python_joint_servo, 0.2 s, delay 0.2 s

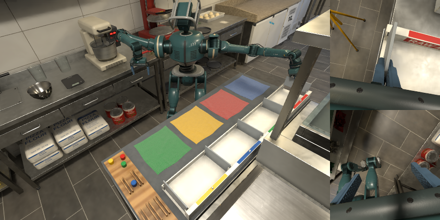R joints -6 111 22 129 -64 88 -137, 312 -323 183, 0 0 -100, 0 -100 0, 110. L joints 136 108 -114 67 -115 79 9, 267 803 88, 27 33 -91, 77 -64 0, 5. Torso joints 352. Base. Camera 1499 140 876, -73 -19 -65, -18 98 -9
right.servo_j([-0.110, 1.937, 0.382, 2.245, -1.125, 1.540, -2.383])
right.gripper.move(0.110)
left.servo_j([2.376, 1.889, -1.985, 1.167, -2.001, 1.371, 0.158])
left.gripper.move(0.005)
torso.move(0.352)
base.move(0.000, 0.000, 0.000)

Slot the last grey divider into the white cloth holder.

left.servo_j([2.369, 1.892, -2.009, 1.165, -1.992, 1.343, 0.165])
left.gripper.move(0.000)
